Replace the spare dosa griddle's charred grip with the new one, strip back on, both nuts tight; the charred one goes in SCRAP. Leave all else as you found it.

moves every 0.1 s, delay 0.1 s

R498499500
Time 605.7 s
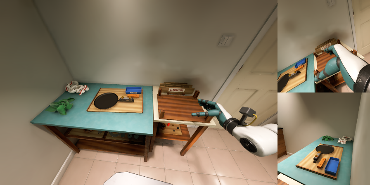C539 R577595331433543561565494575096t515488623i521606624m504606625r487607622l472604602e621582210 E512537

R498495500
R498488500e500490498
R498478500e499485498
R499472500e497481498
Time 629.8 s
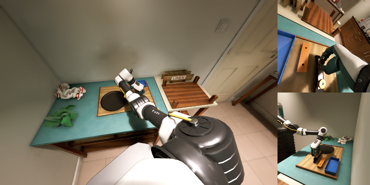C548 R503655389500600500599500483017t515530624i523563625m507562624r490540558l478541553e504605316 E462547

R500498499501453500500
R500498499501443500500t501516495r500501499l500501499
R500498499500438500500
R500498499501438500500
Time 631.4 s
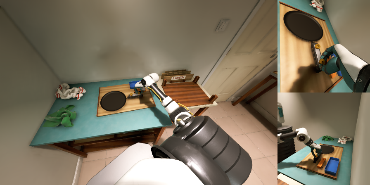C548 R502655389500600500407500536017t514531624i523563625m506563624r490543556l478542551e556612311 E462547

R499498498500448500500
R499498498500454500500
R499498497500464500500t501509498i500496499m500495499
R499498497500477500500t500502500i500499500m500499500
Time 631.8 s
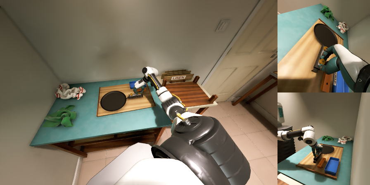C548 R502655389500600500402500480017t514531624i523563625m506563624r490543556l478542551e544607320 E462547

R499498497500489500500t500499500i500502500m500502500
R500498497500499500500t500498499i500505500m500505500
R500498498500508500500t500497499i500506500m500506500
R501498499500520499500m500504500
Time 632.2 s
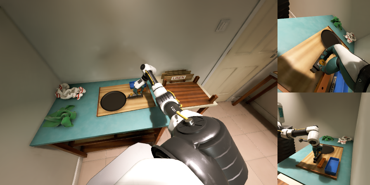C548 R502655389499600500408499461024t513526624i523566625m506566624r490543556l478542551e539604323 E462547

R501497500500531499500
R501497499501542499500m500501500r500499501l500499501
R501497499501549500500t501499501r500499502l500500503
R500498498501552501500t501498501i500501501m500502501r500500505l500499504
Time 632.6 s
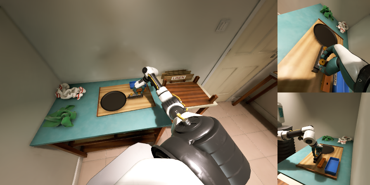C548 R502654389501600500400501503028t514525623i523569625m507569624r490542556l478541551e553610314 E462547

R499498498500552501500r500499504l501497504
R498498498500552501500t501499500i500501500r500498507l501498505
R498498499500553501500r500499505l501500503
R499499499500555500500r500500504l500500503
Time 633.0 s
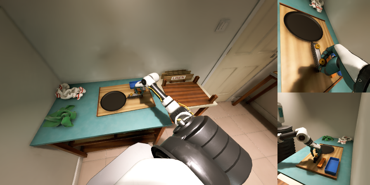C548 R502654389500600500419500559031t514523624i523570626m507570625r490541561l478539556e558616306 E462547

R500499499500557500500r500500502
R500499499500558499500
R499499500500561499500l501500501
R499499499499562499500
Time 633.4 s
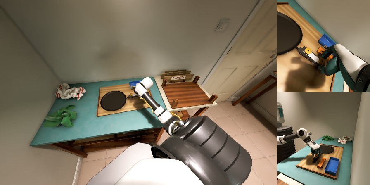C548 R503654389499600500489500599032t515523624i523570625m507570625r490540566l478539559e540626296 E462547

R499499499499562499500
R499499499499562499500
R499499499499563499500
R499499499499563499500
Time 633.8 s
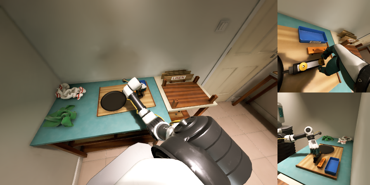C548 R503654389499600500565501576032t515523624i523570625m507570625r490540566l479539560e518623300 E462547

R499499499499563499500
R499499498499560499500
R500498498499551499500t500505499i500499500m500497499l500500499
R501498497500539500500t500503500i500497500m500497500l500499500
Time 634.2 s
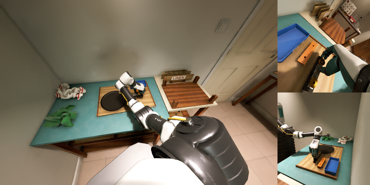C548 R503655389499600500600501507032t515523624i523570625m507570625r490540566l479539560e505609314 E462547

R501497498500522500500t500506499i500498500m500497499l500500499
Rt500498500i500501500m500501500l500500501
Rt501505499i500498499m500498499r500500499l500500499
R500498498500500500500t501509498i500496499m500496499r500500497l501500497
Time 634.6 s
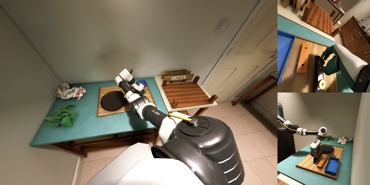C548 R503655389500600500598500480027t515526624i523569625m506568625r490540566l478539560e503603317 E462547

Rt501514497i500493499m499493498l501500497
Rt501514496r500500497l501501497
Rt501514496i499495499m500495499r500500497l501501497
Ri499494499
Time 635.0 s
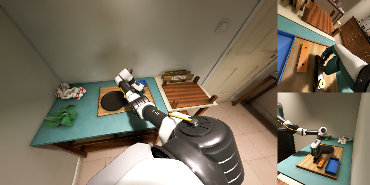C548 R503655389500600500598500479019t515530623i524564624m506563623r490540563l479539557e503603318 E462547

Rm500495499r500500497l500500498
Rt502514496r500501497l500500498
Rl500500498
Rt502515496r500501498l500501498
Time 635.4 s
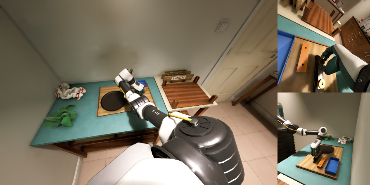C548 R503655389500600500598500480018t515530623i523563625m506562624r490540559l479540554e503603318 E462547

Rr500501498
R501498499500492500500
R501499499500480500500
R501499499500464500500r499501499l500501499
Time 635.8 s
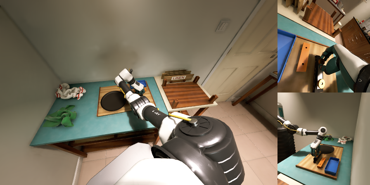C548 R503655389499600500599500485018t515530624i523563625m506562624r490541557l478541552e503604317 E462547

R501499499501450500500
R501499499501441500500
R501499499501437499500
R501499500501436499500
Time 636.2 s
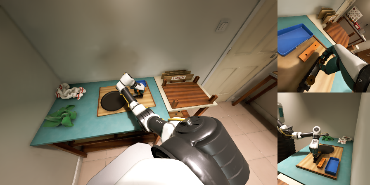C548 R503655390499600500583501556017t517531624i523564625m506562624r490542556l478542551e515621303 E462547

R500499500501436500500
R500498500501437500500t499514496i499494498r500501500
R500498500501437500500
R499498500501437500500
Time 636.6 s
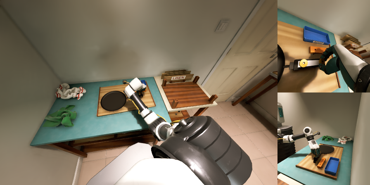C548 R503655390500600499526501597017t516531624i523563625m506562624r490543556l478542551e529626297 E462547

R499499499501438500500
R498499499501440500500
R498498498501442501500
R498499498500444501500
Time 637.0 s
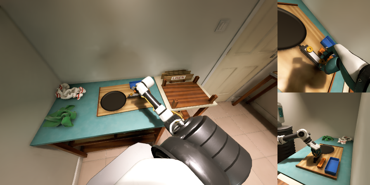C548 R502655390501600500449500586017t516531624i523563625m506562624r490543556l478542551e550623299 E462547

R498499498500446501500
R498499498500447501500
R498499498500447501500
R499499498500446500500
